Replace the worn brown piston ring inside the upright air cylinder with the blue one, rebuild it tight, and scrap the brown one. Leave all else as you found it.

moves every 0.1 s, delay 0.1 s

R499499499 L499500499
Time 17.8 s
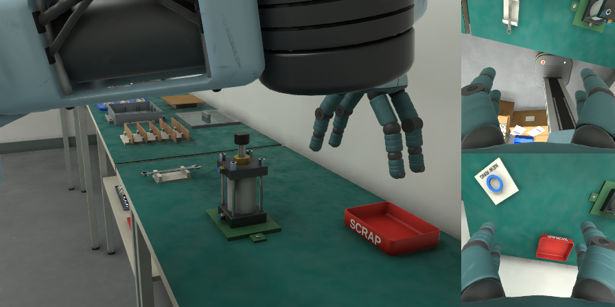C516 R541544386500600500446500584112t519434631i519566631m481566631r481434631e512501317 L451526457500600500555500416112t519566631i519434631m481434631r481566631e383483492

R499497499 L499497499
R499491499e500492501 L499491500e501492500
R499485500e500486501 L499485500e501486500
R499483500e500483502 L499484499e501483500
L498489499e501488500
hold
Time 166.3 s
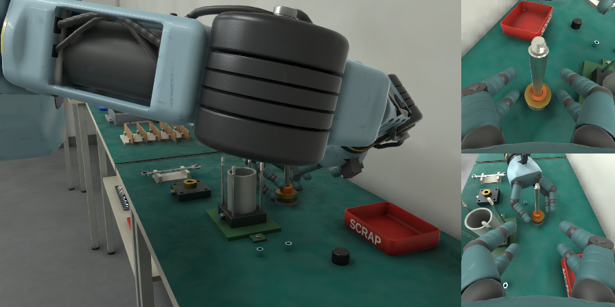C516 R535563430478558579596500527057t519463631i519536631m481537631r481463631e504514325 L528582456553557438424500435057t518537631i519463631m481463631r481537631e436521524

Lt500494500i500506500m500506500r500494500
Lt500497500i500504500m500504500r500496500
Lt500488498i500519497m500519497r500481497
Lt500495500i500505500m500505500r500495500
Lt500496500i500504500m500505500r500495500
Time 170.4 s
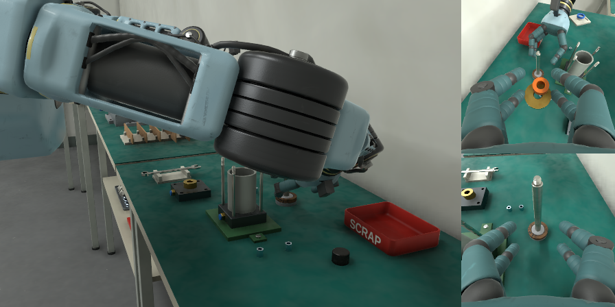C516 R530577447477557579596500528057t519463631i519536631m481537631r481463631e508522339 L509550478554557438424500435035t518525631i519475631m481473631r481526631e407506535

hold
Lm500509498r500491498
hold
R499499498 Lr500490498
Lm500510498
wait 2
R498502503
R497505509
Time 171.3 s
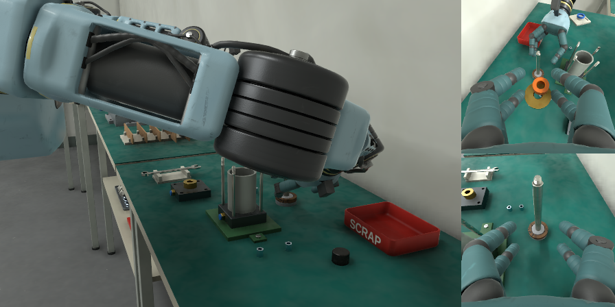C516 R530577447477557579596500528057t519463631i519536631m481537631r481463631e508522339 L509550478553557438424500435035t518525631i519475631m481474631r481526631e407506535

R494509517 Lm500511498
R492513523e503506522 Lr500489498
R491514525
R492514523 Lr500489497
R494511517 Lm500511497
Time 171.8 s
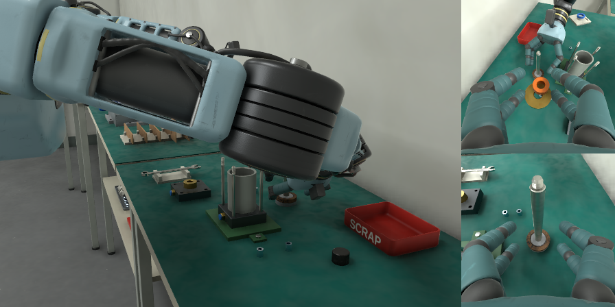C516 R528582455477557579596500528057t519463631i519536631m481537631r481463631e509524345 L509550478553557438424500435035t518525631i519475631m481474631r481527631e407507535

R496508511
R497504505 Lr500488497
hold
hold
Rt500506500i500494500m500494500r500506500
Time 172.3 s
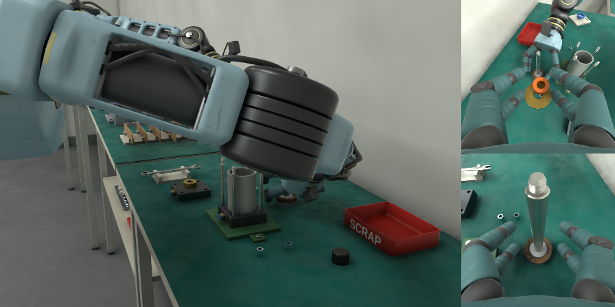C516 R526585459477557579596500528057t519463631i519536631m481537631r481463631e509527350 L509550478553557438424500435035t518525631i519475631m481474631r481526631e407507535

Rt500503500i500496500m500496500r500504500
Rt500512498i500481497m500481497r500519497
Rt500505500i500495500m500495500r500505500
Rt500505500i500495500m500495500r500505500 Lm500512497r500487497
Rt500503500i500494499m500493499r500508499
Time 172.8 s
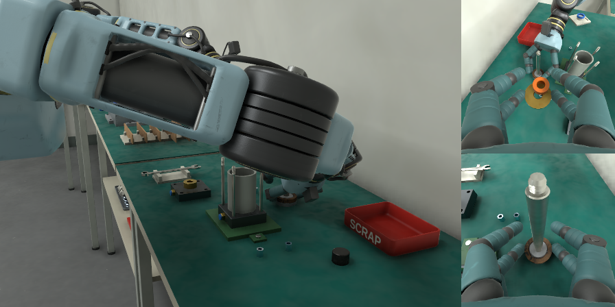C516 R526585459477557579596500528037t519472630i519525631m481528631r481472631e509527350 L509550478553557438424500435035t518525631i519475631m481474631r481526631e407507535

Rt500513496i500479493m500477493r500523493
Rt500521493i500468486m500466486r500535486
Rt500498501i500507501m500498500r500501500
Ri500517506
Ri500521507 Lm500512496r500486496
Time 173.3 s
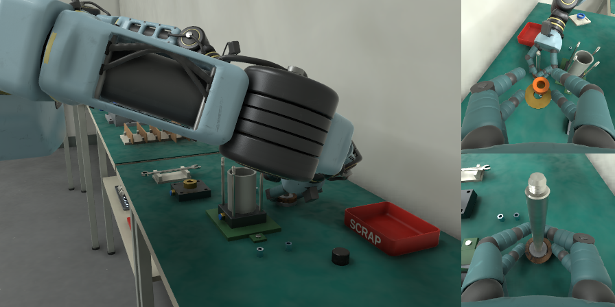C516 R526584459477557579596500528010t519483628i519510626m481527631r481473631e509527350 L509550478553557438424500435035t518525631i519475631m481474631r481526631e407507535

Rm500497500
Rr500503500
Rm500496500
Rr500504500 Lm500513497
R500498499m500495499
R500497499r500505499
R500492499m500495499
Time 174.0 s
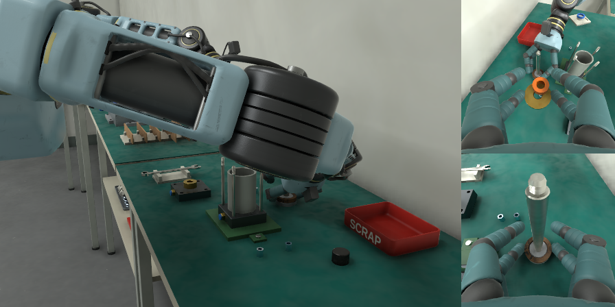C516 R526584459477557579596500528034t519475631i519525631m481528632r481472632e509526350 L509550478553557438424500435035t518525631i519475631m481474631r481526631e407507535

R499485499m500495499r500506498
R499477499m500494499 Lm500514497
R498469499
R499463499r500506499e505477496
R499459499m500493499r500507499 Lr500486497
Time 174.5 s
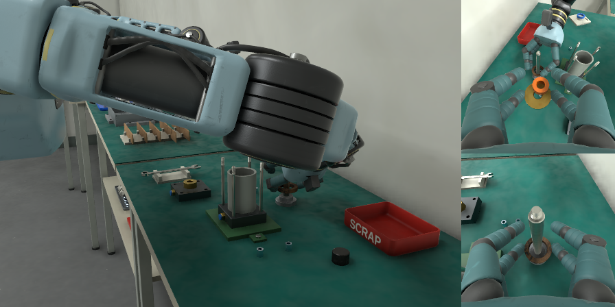C516 R527578459478557579596500527034t519475631i519525631m481527631r481473631e510523348 L509550478553557438424500435035t518525631i519475631m481474631r481526631e407507535

R499457499
R499456500
R500458498m500492499r500508499 Lm500514497r500485496
R501462494499498499500m500492498
R504470486497493499500
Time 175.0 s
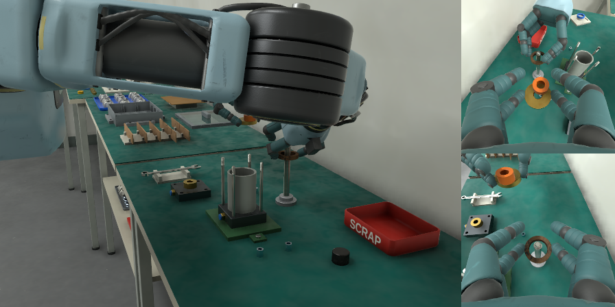C516 R527561459478557579596500527034t519475631i519525631m481527632r481473631e511513346 L509550478553557438424500435035t518525631i519475631m481474631r481526631e407507535

R508481476495487497500r500509498
R512494466492482496500m500491498e501494502 Lm500515496
R515505459491479495500e501497504
R514517460491479496500e502501509
R511528467492483497500r500510498
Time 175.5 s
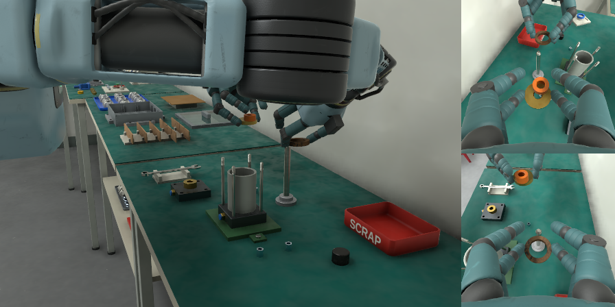C516 R530554449467564569590498544034t519475631i519525631m481527631r481473631e511509344 L509550478553557438424500435035t518525631i519475631m481474631r481526631e407506535

R507539478494488498500 L498500499
R503548488m500490498
R501552495r500511497
R500552497m500490497 L499499499r500484495
R499546499e498520512 Lm500516496
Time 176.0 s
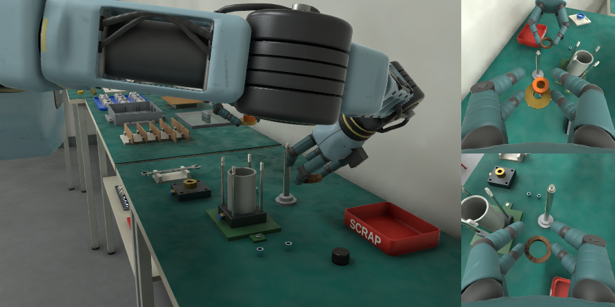C516 R533570440458570558581500558034t519475631i519525631m481527631r481473631e511515348 L509550478553557438424500435035t518525631i519475631m481474631r481526631e407507535

R499537499500500499500m500489497 Le503497501
R498526499r500511497
R499516499 Lm500516495
R499509499t500488501i500512501m500501499r500499499
Rt500488500m500503499r500497499
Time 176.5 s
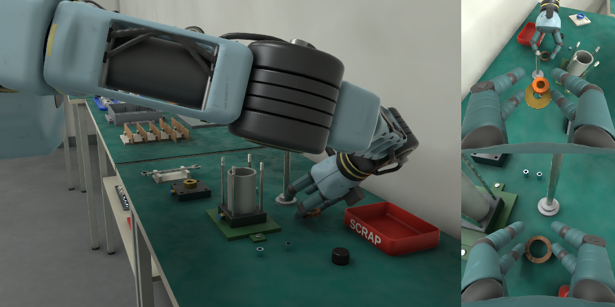C516 R533585439458570558581500558034t519475631i519525631m481527631r481474631e510521351 L509550478553557438424500435035t518525631i519475631m481474631r481526631e407506535

Ri500510500m500504499r500495499
Rm500505500r500494500 Lm500516495
Rt500499500m500506500r500493500
Rm500506501r500494501
Rr500495501
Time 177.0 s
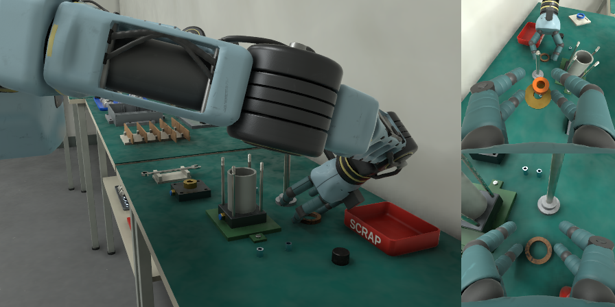C516 R533586440459571558581500558057t519463631i519536631m481533630r481467630e510522352 L509550478553557438424500435035t518525631i519475631m481474631r481526631e407506535

hold
hold
R499493498r500498500 Lm500517495
R499486495r500498500
R500480486501501500500r500499500 Lr500483495
R502478474501503501500
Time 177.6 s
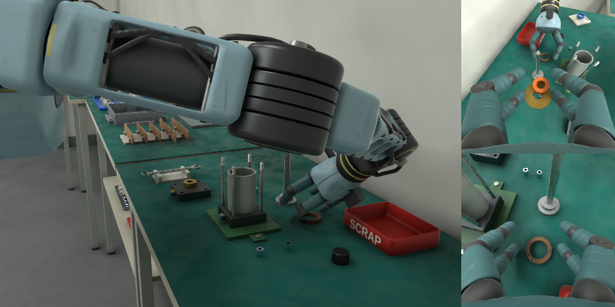C516 R533584439459571558581500558058t519463631i519537631m481537631r481463631e510521351 L509550478553557438424500435035t518525631i519475631m481474631r481526631e407506535

R504482458502504501500
R506488445502505502500
R506493437503506502500e485495449
R506496433503506502500e482496451
R506498432503506502500e480495454
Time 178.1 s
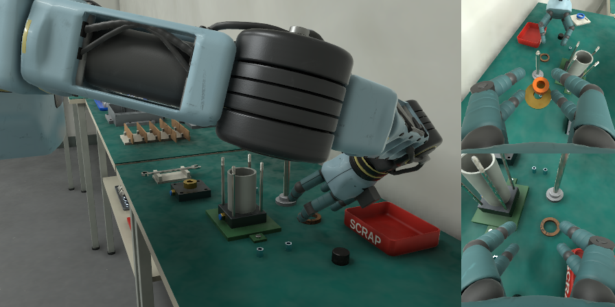C516 R535578423462569562585499553058t519463631i519537631m481537631r481462631e507518334 L509550478553557438424500435035t518525631i519475631m481474631r481526631e407506535

R507498432503506502500
R507498432503507502500
R507497433503507502500
R507497433503507502500
R506498433503506502500
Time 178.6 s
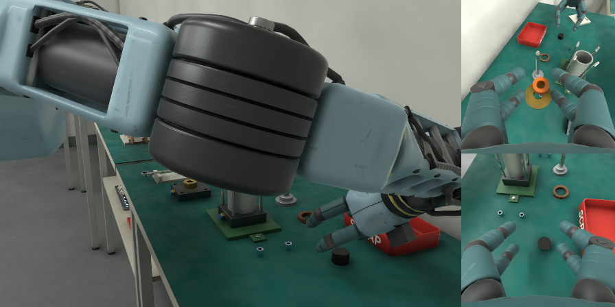C516 R539577395467565569590499544058t519463631i519537631m481537631r481462631e497516315 L509550478553557438424500435035t518525631i519475631m481474631r481526631e407506535

R507498433503506502500 Lr500482494
R506498433503506502500
R507497433503506501500e486494486
R506498433502506501500
R506497435502506501500
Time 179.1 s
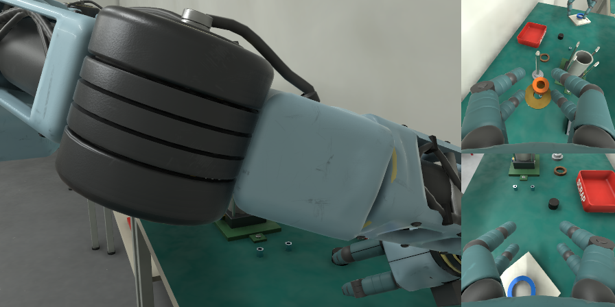C516 R542576366472561574593499536058t519463631i519537631m481537631r481462631e488515305 L509550478553557438424500435035t518525631i519475631m481474631r481526631e407506535

R506498439502506502500
R504498451502505501500 Lm500518495
R503498465501504501500
R501499480
hold
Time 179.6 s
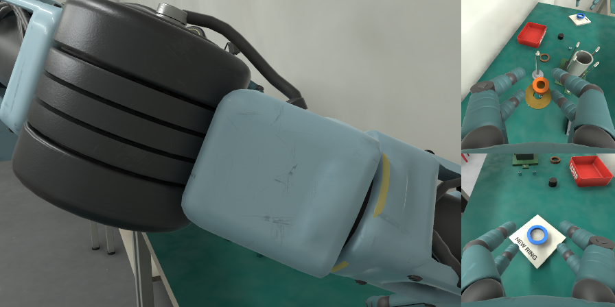C516 R544575343477558579596500528058t519463631i519537631m481537631r481462631e486514303 L509550478553557438424500435035t518525631i519475631m481474631r481526631e407506535

hold
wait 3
R499499501
R499499502
Lr500482495
hold
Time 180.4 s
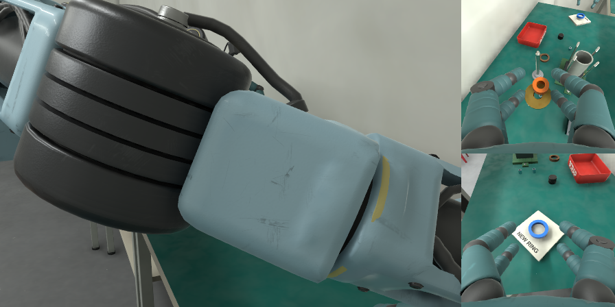C516 R545575341478558579596500527058t519463631i519537631m481537631r481462631e486514303 L509550478553557438424500435035t518525631i519475631m481474631r481526631e407506535

hold
R498501504 Lr500481495
R496504509
R494509517501500500500
R493513523 Lr500481494
R492515525 Lm500519495
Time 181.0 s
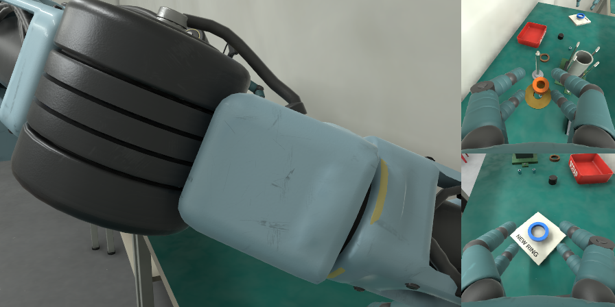C516 R544576344478558579596500527058t519463631i519537631m481537631r481462631e486514303 L509550478553557438424500435035t518525631i519475631m481474631r481526631e407506535

R492514523
R494511518
R495507512
R497504506
hold
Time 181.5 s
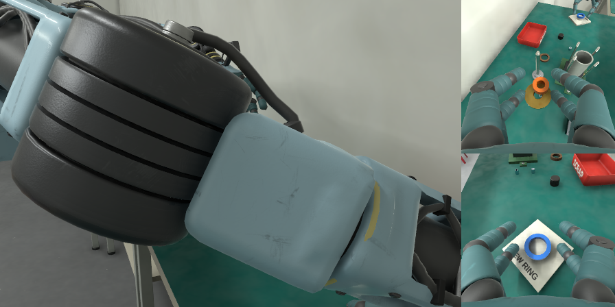C516 R542582352478557579596500527058t519463631i519537631m481537631r481462631e486516303 L509550478553557438424500435035t518525631i519475631m481474631r481526631e407506535

hold
Rt500506500i500494500m500494500r500506500
Rt500503500i500496500m500496500r500504500 Lm500519494
Rt500512498i500481497m500481496r500519497
Rt500505500i500495500m500495500r500505500
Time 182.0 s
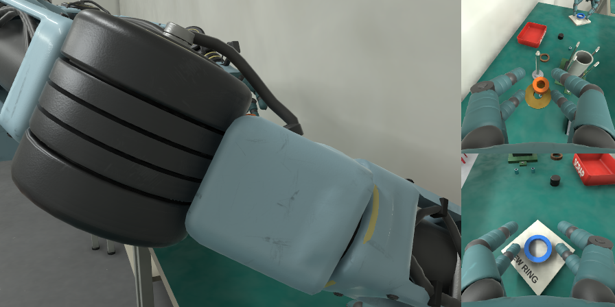C516 R541582353478557579596500527051t519466631i519534631m481534631r481466631e486516303 L509550478553557438424500435035t518525631i519475631m481474631r481526631e407506535

Rt500505500i500495500m500495500r500505500
Rt500502501i500496500m500495500r500506500
Rt500513497i500480494m500478494r500522494
Rt500521493i500468486m500466486r500534486
Rt500499501i500505501m500499500r500502500 Lr500480493
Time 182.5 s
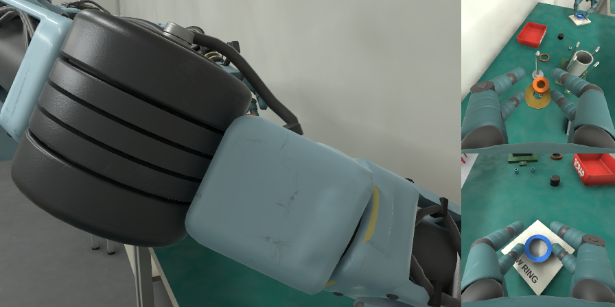C516 R542582353478557579596500527028t519476630i519520630m481527631r481473631e486516303 L509550478553557438424500435035t518525631i519475631m481474631r481526631e407506535

Ri500516505
Rm500499500
Rt500495501r500503500
Rm500497500
Rm500496500r500504500
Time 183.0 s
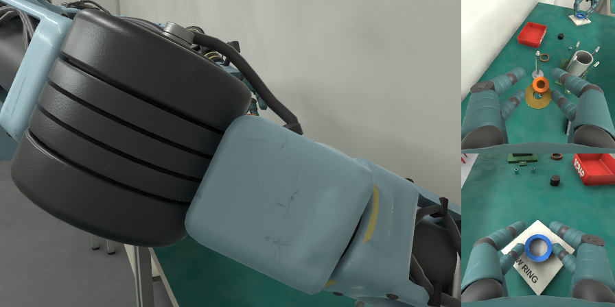C516 R542582353478557579596500527033t519475631i519524631m481528631r481472631e486516303 L509550478553557438424500435035t518525631i519475631m481474631r481526631e407506535

Rr500504499
R499498501m500495499r500505499 Lm500520493
R499495501
R499488501r500505499
R499479500m500494499
R498467501r500506499
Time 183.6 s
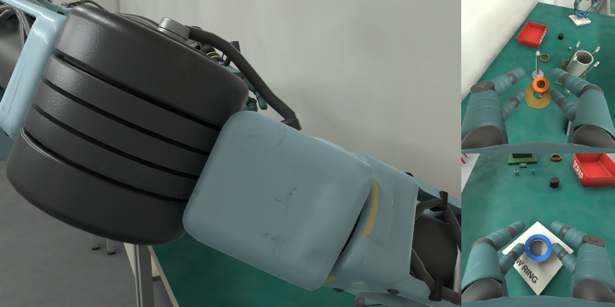C516 R542580353478557579596500527035t519475631i519525631m481528632r481473632e485515303 L509550478553557438424500435035t518525631i519475631m481474631r481526631e407506535

R498456501
R498450507m500493498r500507498
R497450514
R495457527
R493468540m500493498r500507498
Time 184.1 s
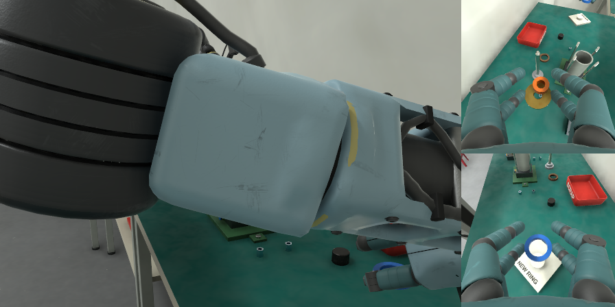C516 R541562356478557579596500527035t519475631i519525631m481527631r481473631e481511299 L509550478553557438424500435035t518525631i519475631m481474631r481526631e407506535

R492479550m500492498r500508498
R491488558
R491492562e515499509
R490494564m500491498
R490494564r500509498
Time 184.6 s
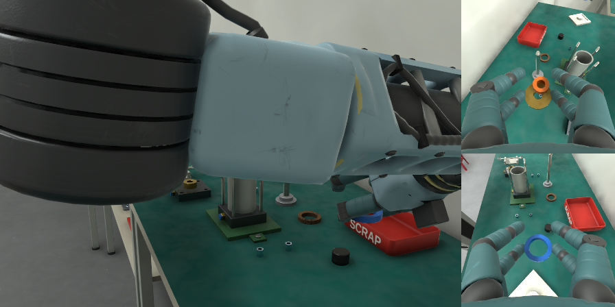C516 R538555378478558579596500527035t519475631i519525631m481527631r481473631e482510300 L509550478553557438424500435035t518525631i519475631m481474631r481526631e408506535

R489495564
R490495564
R490495564m500490498 Lr500479493
R490495565r500510498
R490495565e527501531
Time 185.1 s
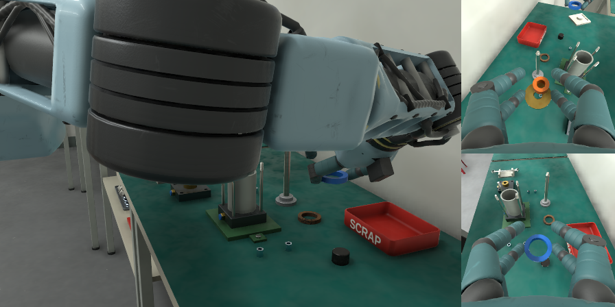C516 R535553404477557579596500527035t519475631i519525631m481527631r481473631e491511307 L509550478553557438424500435035t518525631i519475631m481474631r481526631e407506535

R490495565m500490498e527499534
R490495564m500489498r500511498e527498538
R490495564e525499540
R490495564e524500544
R490496562e522498546
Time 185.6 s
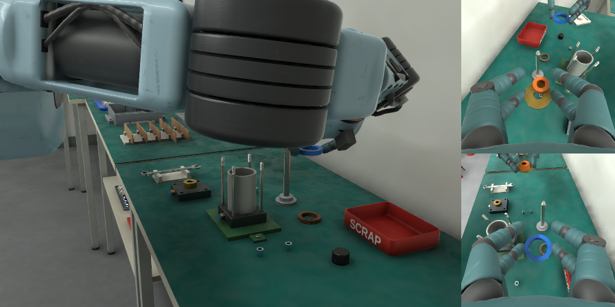C516 R531551431477557579596500528035t519475631i519525631m481527631r481473631e502511322 L509550478553557438424500435035t518525631i519475631m481474631r481526631e407506535

R490499559m500488498r500512498
R490501553
R491503545
R492504534
R494505522
